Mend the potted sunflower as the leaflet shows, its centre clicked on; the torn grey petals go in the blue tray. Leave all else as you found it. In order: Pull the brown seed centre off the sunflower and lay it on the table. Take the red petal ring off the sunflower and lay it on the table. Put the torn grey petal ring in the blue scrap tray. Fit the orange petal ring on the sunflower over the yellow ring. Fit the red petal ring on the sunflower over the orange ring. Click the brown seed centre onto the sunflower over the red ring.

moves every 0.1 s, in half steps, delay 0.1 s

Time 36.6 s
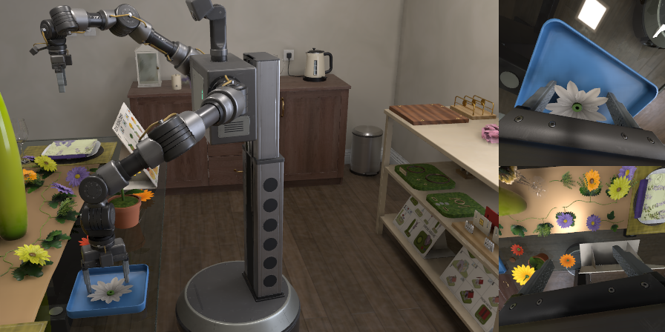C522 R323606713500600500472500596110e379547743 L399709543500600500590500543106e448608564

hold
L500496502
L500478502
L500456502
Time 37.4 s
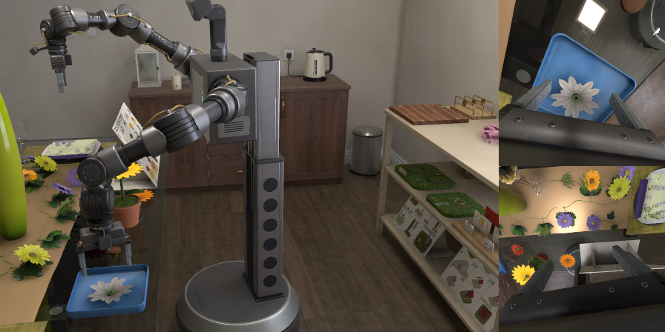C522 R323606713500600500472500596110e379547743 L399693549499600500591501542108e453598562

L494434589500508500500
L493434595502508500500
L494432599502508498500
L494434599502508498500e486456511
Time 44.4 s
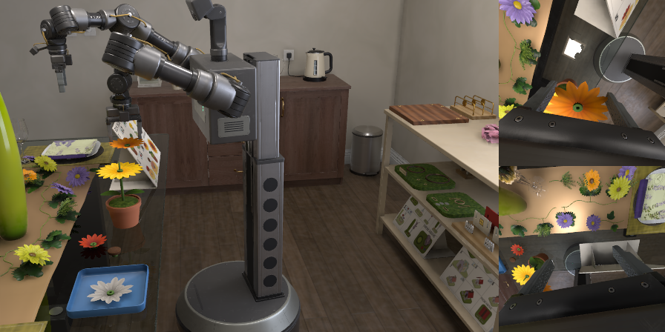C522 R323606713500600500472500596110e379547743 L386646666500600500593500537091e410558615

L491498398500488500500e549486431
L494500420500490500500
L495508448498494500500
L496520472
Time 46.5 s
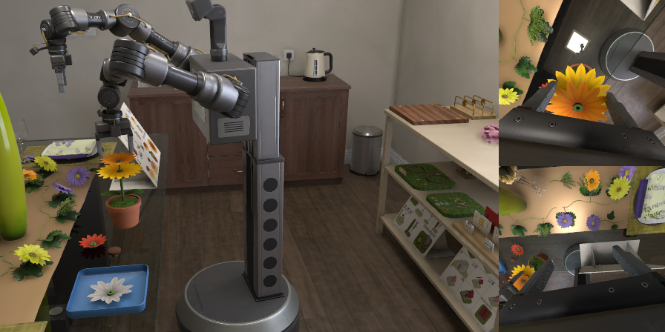C522 R323606713500600500472500596110e379547743 L384653650500600500590500543091e415562602

L502514500
L502528500
L500534500
L500528500500500500517
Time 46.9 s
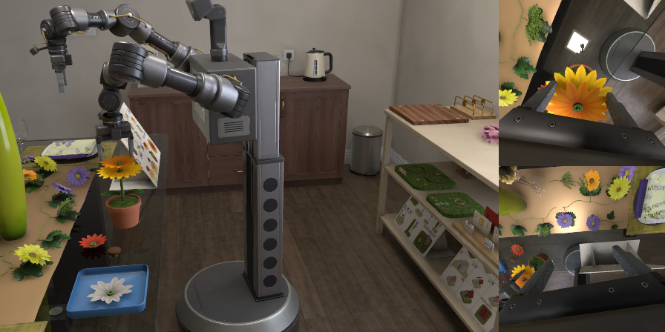C522 R323606713500600500472500596110e379547743 L384658650500600500590500543091e414565602

hold
L500504500
hold
hold
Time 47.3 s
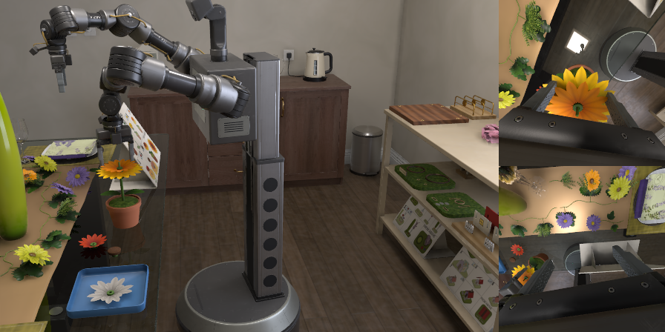C522 R323606713500600500472500596110e379547743 L384660650500600500590500543091e413566602

hold
hold
hold
L502496502
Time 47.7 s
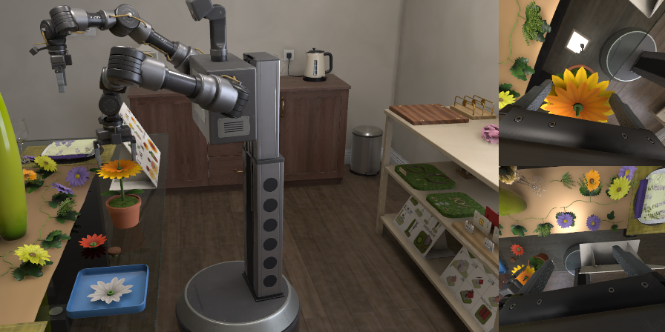C522 R323606713500600500472500596110e379547743 L384660650500600500590500543108e413566602

L502480502
L500462500
L499450494
L497450484e525464495
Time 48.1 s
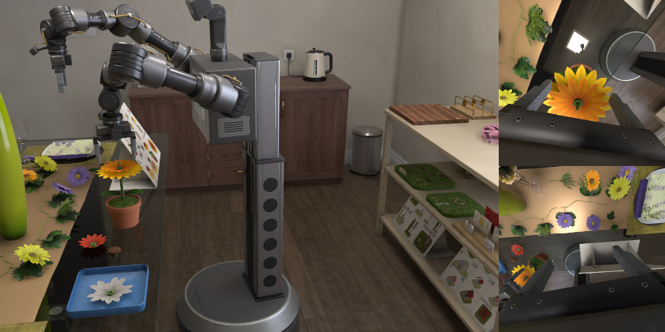C522 R323606713500600500472500596110e379547743 L384653650499600500590501543108e415562601

L491464465
L486482444
L479494421
L473498401500502500500
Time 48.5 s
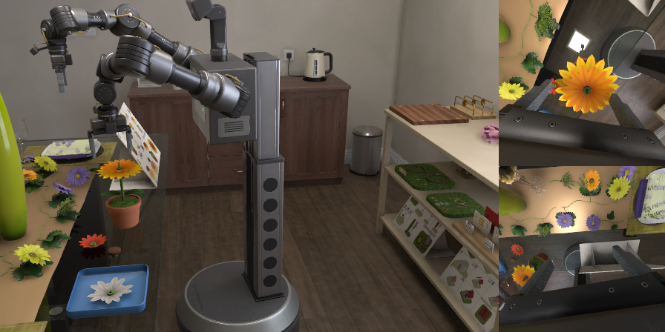C522 R323606713500600500472500596110e379547743 L382648640500600500590500543108e421560596

L471502392
L474504393500502500500e530508465
L475516399
L475532407498502500500
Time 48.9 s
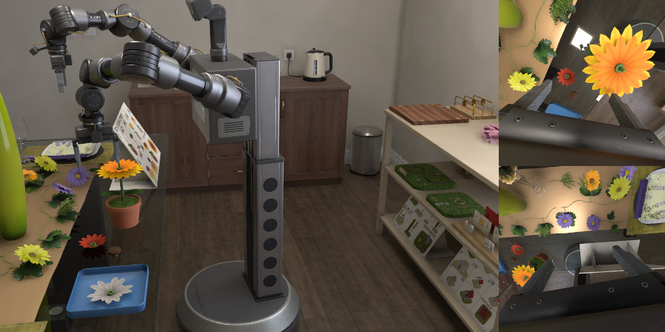C522 R323606713500600500472500596110e379547743 L376649618500600501591500541108e427562588

L480558424498502500500
L483580440498504500500
L490596461
L493606475
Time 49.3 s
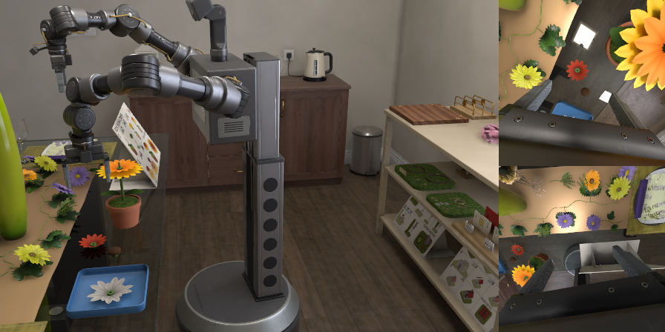C522 R323606713500600500472500596110e379547743 L373664605501600500592499539108e426572584

L495610487
L496610491500502502500
L498606490
L498594492
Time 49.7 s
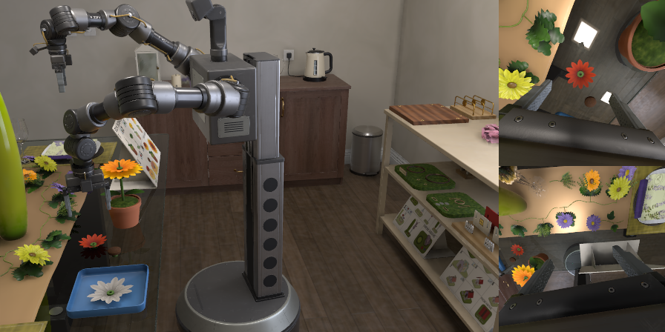C522 R323606713500600500472500596110e379547743 L372687602500600500592500538108e422587582

L499574496
L500550500
L500524500
hold
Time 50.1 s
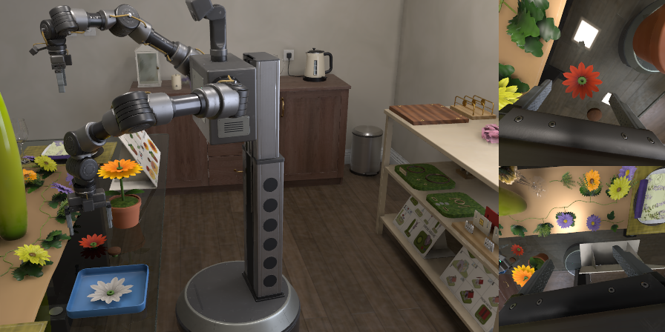C522 R323606713500600500472500596110e379547743 L372698602500600500592500538108e420595583

hold
L500498500
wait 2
L500514500
L500530500500502500500
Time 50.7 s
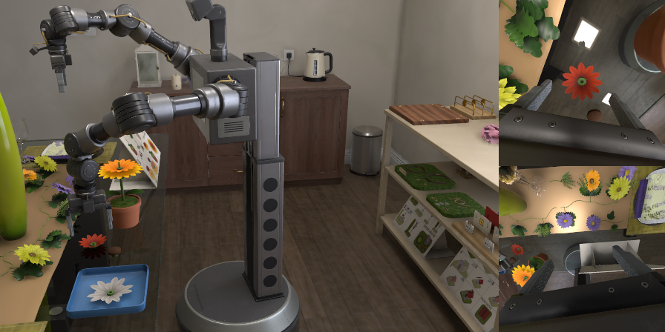C522 R323606713500600500472500596110e379547743 L371699602500600500592500538108e420596583

L500540500
L498542500
L498534500
L500524502
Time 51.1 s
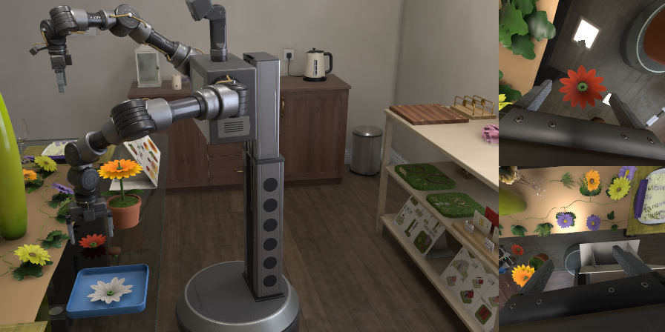C522 R323606713500600500472500596110e379547743 L371707602500600500593500538108e418601584

L500510502
hold
hold
L500500500500500500473
hold
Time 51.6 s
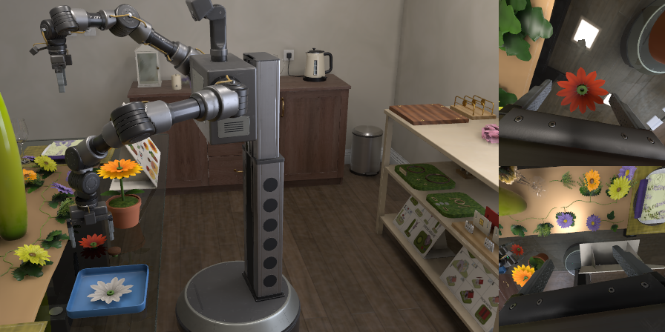C522 R323606713500600500472500596110e379547743 L371709602500600500593500538105e418602584

hold
hold
hold
hold
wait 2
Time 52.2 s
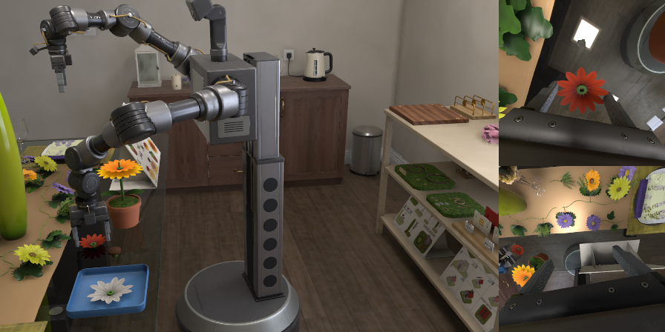C522 R323606713500600500472500596110e379547743 L371709602500600500593500538084e418602584

L500480500
L500456500
L500424502
L503406504
L506390509e517428494
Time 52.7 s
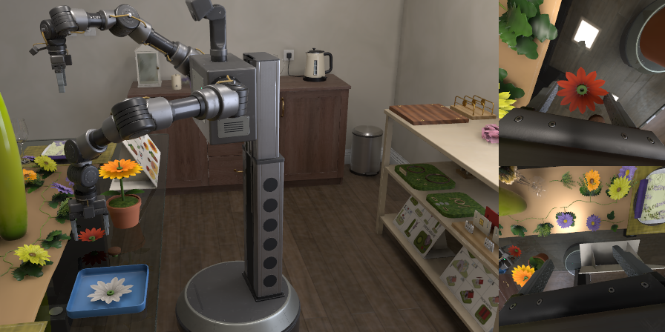C522 R323606713500600500472500596110e379547743 L371698602499600500593500538084e421594582

L507386515e516422501
L510386518
L508386519
L510388518
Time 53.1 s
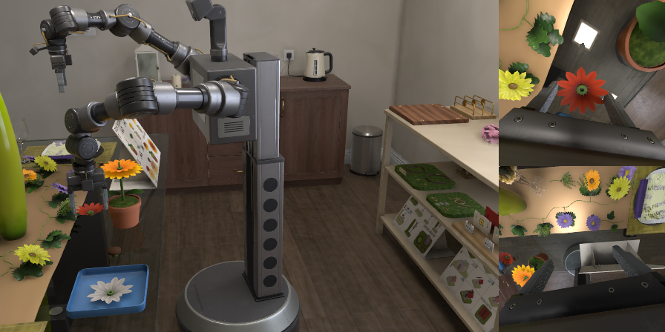C522 R323606713500600500472500596110e379547743 L373672605499600500593501538084e425579582

L511388522
L516398536e516430519
L521410553e514422530
L529432572e508434531
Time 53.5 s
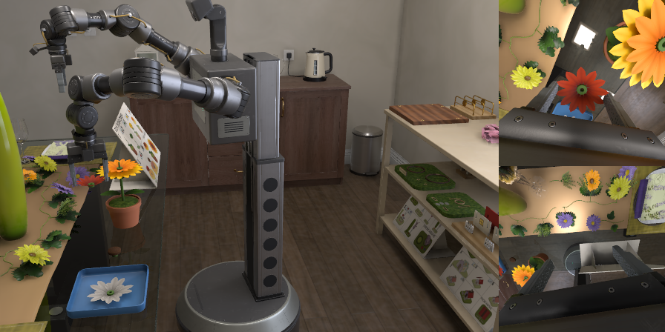C522 R323606713500600500472500596110e379547742 L375653611499600500593501538084e429565585

L536452586e500454529
L541476598
L543490599
L539498590
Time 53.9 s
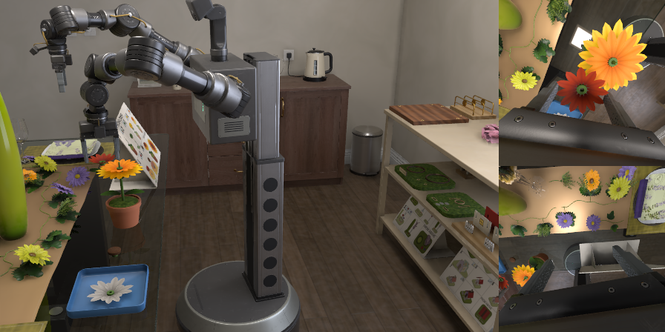C522 R323606713500600500472500596110e379547743 L384644631499600500593501538084e428558591

L532502573
L520512549
L509522525
L502524510
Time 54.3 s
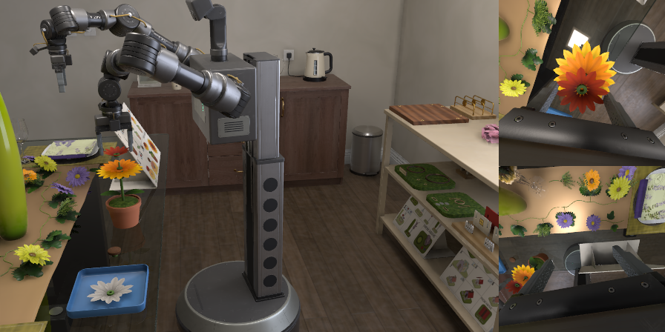C522 R323606713500600500472500596110e379547743 L388646642500600500593500538084e424558594

L500522502
hold
L500504500
hold
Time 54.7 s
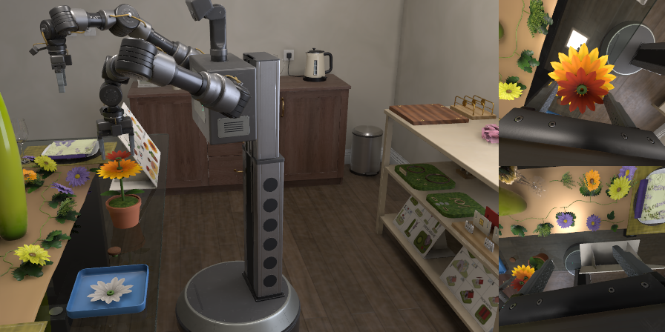C522 R323606713500600500472500596110e379547743 L388649642500600500593500538084e423560594

hold
hold
L500504500
L500508502
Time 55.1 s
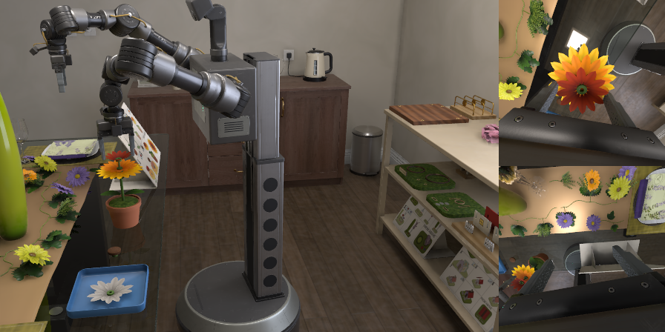C522 R323606713500600500472500596110e379547743 L388650642500600500593500538084e422560594

L500510502
L500510500
hold
hold
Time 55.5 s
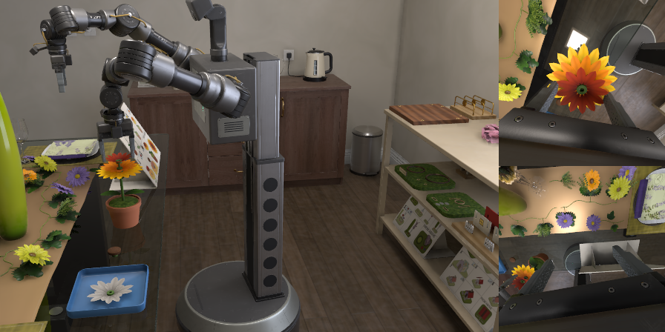C522 R323606713500600500472500596110e379547743 L388652642500600500593500538084e422561594

hold
L502510500e499498504
L500520500e495504503
L500522502e492510502
L500516500500500500520e492512502
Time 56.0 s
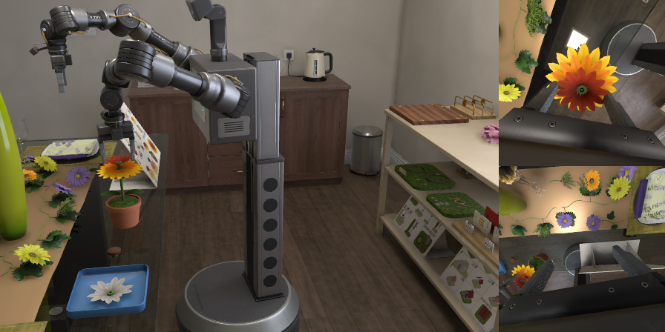C522 R323606713500600500472500596110e379547743 L388655642500600500593500538084e421562594

hold
L500502500
hold
L500496500
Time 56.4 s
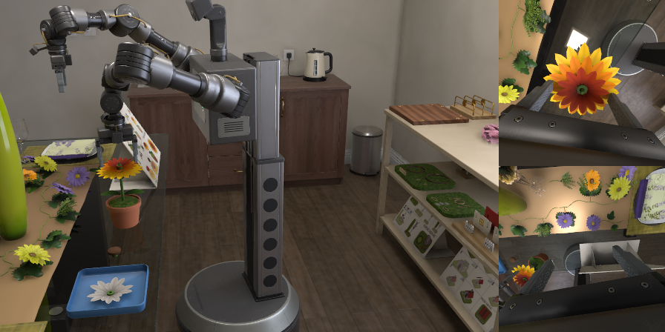C522 R323606713500600500472500596110e379547743 L388656642500600500593500538104e420563594

L502482500
L502466498500500500460
L501460485500500500460
L502466471500500500460
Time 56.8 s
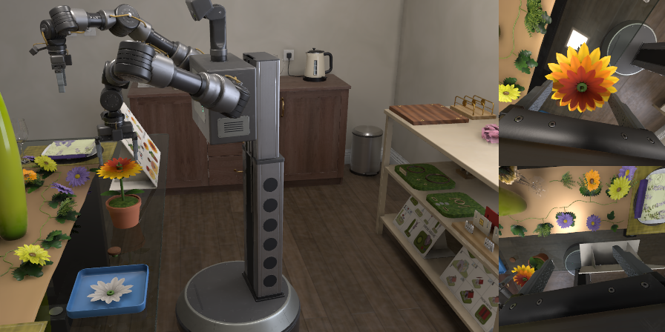C522 R323606713500600500472500596110e379547743 L388651641500600500593500538101e423560594

L505480444500500500465
L508494419
L508508402
L509518396e551520449
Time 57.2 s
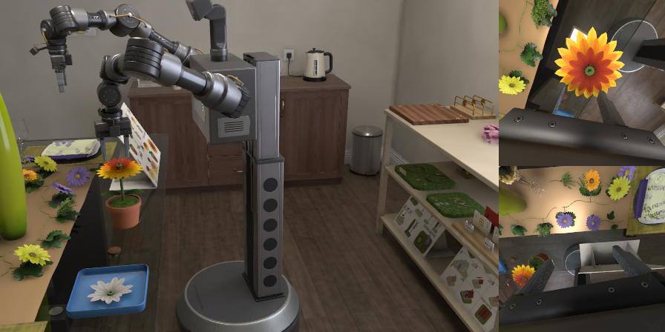C522 R323606713500600500472500596110e379547743 L389648629500600500593500537058e432561585

L508538400e543528452
L508558411498498500500
L507578425
L505590436
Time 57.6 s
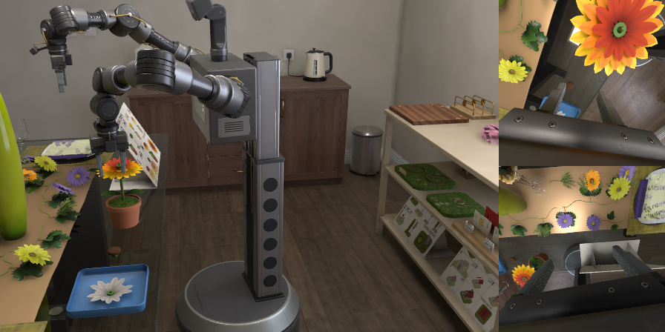C522 R323606713500600500472500596110e379547743 L391659608500600500592500538058e439569575

L504596440
L504594442
L504594442e509568476
L505592446e512568477
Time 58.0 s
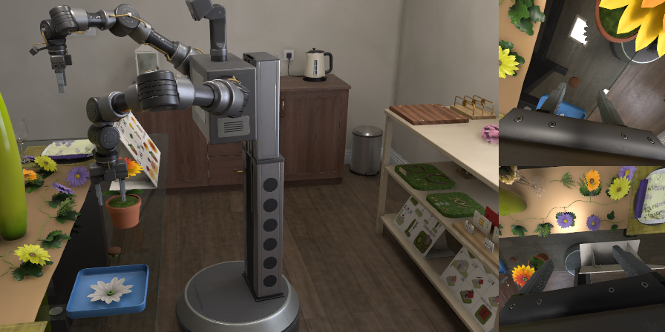C522 R323606713500600500472500596110e379547743 L392676597500600500592500538058e440582570

L504590452e508566482
L504584458e507566486
L501566475e504556491
L500544490
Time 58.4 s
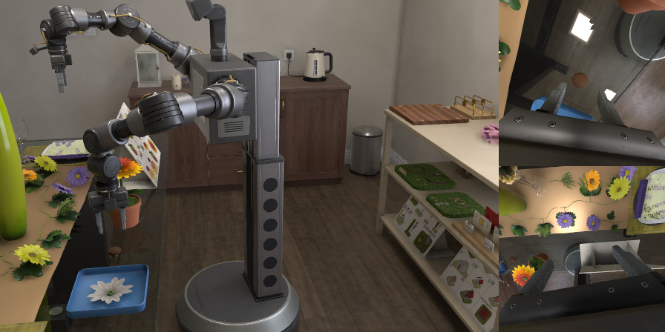C522 R323606713500600500472500596110e379548742 L393696587500600500592500538058e442596567

L500522498
hold
hold
hold
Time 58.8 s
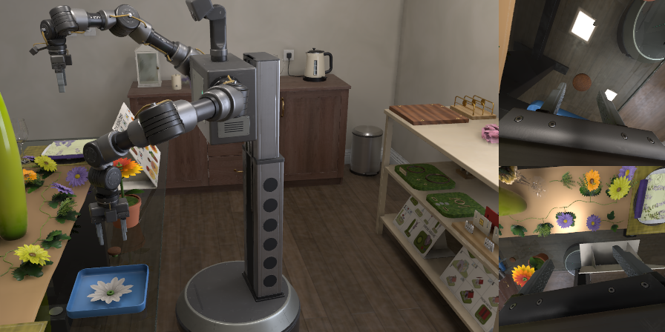C522 R323606713500600500472500596110e379547742 L393699587500600500592500538058e441598567

hold
L498514502
L499530504
L498542502
L500542500
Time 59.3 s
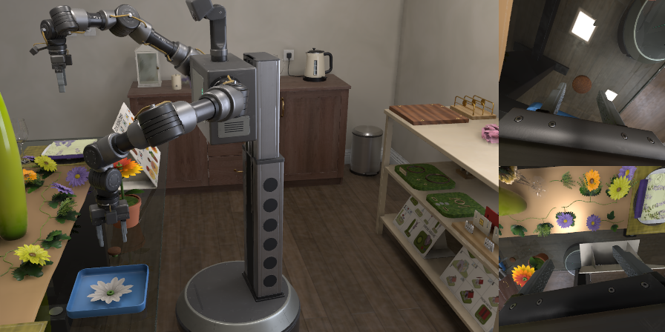C522 R323606713500600500472500596110e379547742 L393702587500600500592500538058e440601568

L500534500
L500524500
hold
hold
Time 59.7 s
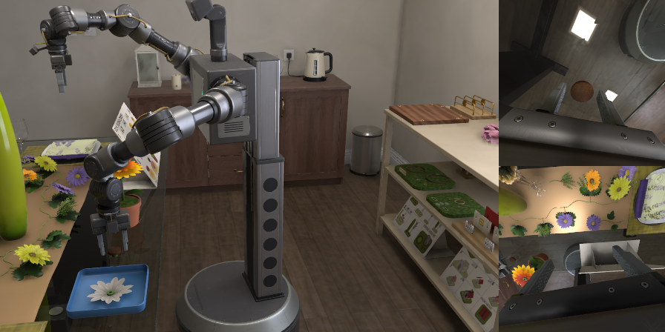C522 R323606713500600500472500596110e379547742 L392709587500600500592500538058e439604568

hold
L500500502500500500468
hold
hold
hold
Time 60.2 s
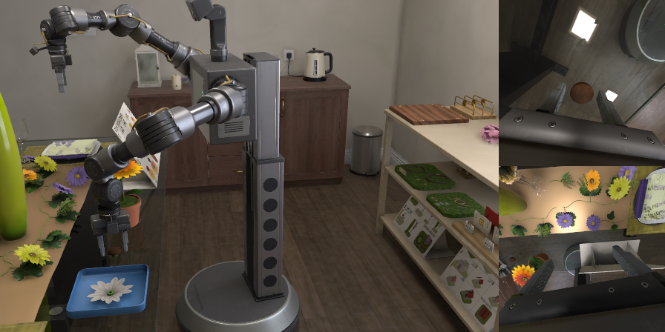C522 R323606713500600500472500596110e379547742 L392709587500600500592500538041e439604568

hold
hold
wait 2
L500480500
L500456500
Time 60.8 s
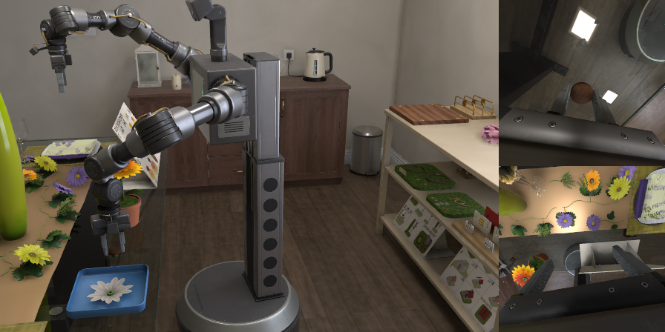C522 R323606713500600500472500596110e379547742 L392707587500600500592500538039e439604568

L499426504e511456496
L500408512e510442498
L500398531
L498400547
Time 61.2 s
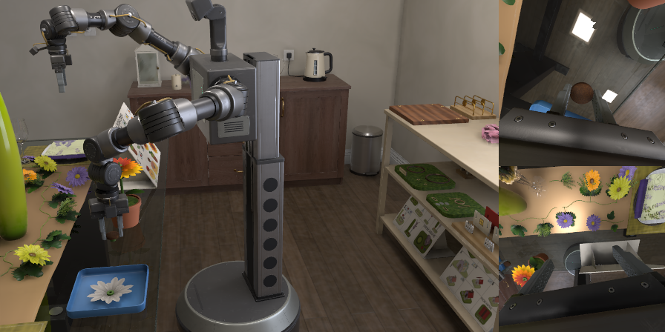C522 R323606713500600500472500596110e379547743 L392688591499600500592501538039e442593567

L496402560
L495404562
L495404566e481426528
L495406566e479416537
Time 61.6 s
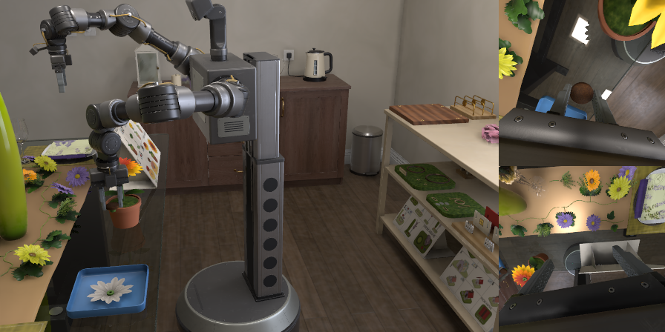C522 R323606713500600500472500596110e379547743 L391669604499600500592501538039e439581571

L495404566e483418538
L495406566e487416544
L495412573e485420548
L494426581e478434552
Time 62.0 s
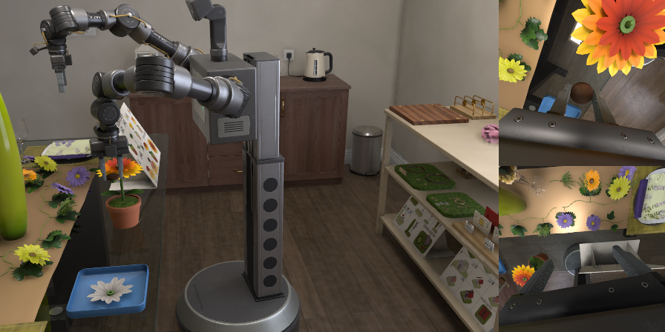C522 R323606713500600500472500596110e379547743 L390650618499600499592501538039e436564580

L493450593e464456552
L493472602e455470556
L493490593e454484553
L495498575e460492543
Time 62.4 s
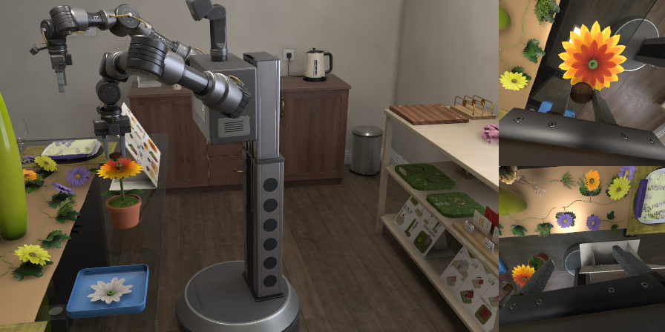C522 R323606713500600500472500596110e379548742 L389645635500600499592500538039e428557591

L496510548e471502527
L499522525e480510512
L500526510
L500520502
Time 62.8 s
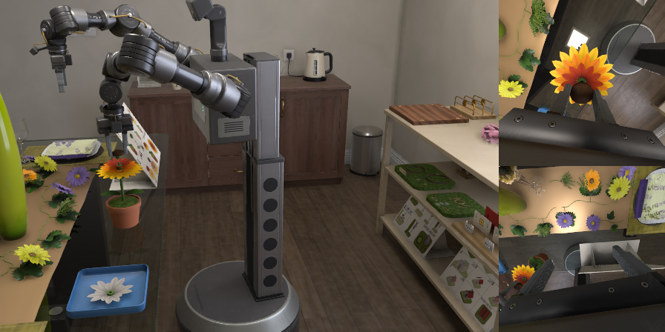C522 R323606713500600500472500596110e379547743 L389648642500600500592500538039e423558595

L500512500
L500504500
hold
hold
hold
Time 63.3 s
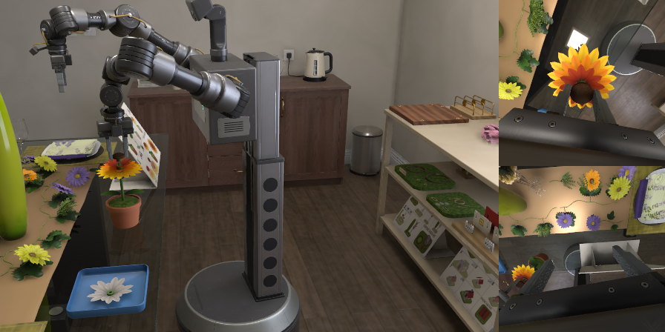C522 R323606713500600500472500596110e379547743 L389650642500600500592500538039e422559595

L500504500
L498508500
L498510502
L500508502
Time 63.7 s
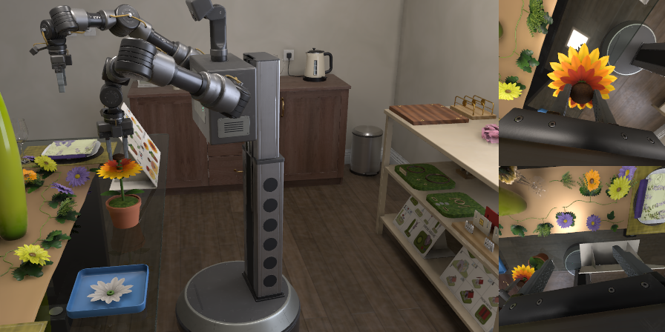C522 R323606713500600500472500596110e379547743 L388651642500600500592500538039e422560595

L500506500
hold
hold
hold
L500506500
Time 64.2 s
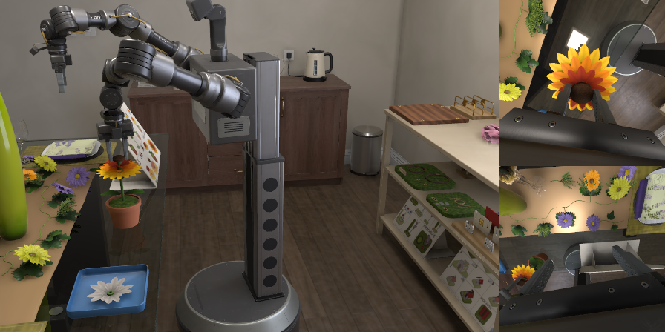C522 R323606713500600500472500596110e379547743 L388652642500600500592500538039e421561595

L500512500
L502516500
L502514500
L502518500
